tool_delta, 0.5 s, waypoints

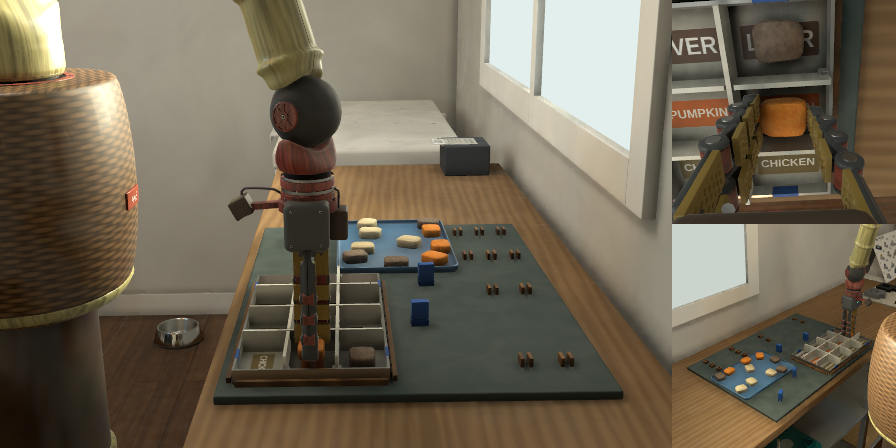R -39 431 990, -1 100 0, -3 0 -100, 40. Camera 487, -1 28 96, 100 2 0

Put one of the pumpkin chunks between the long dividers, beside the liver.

R500501513499500500515
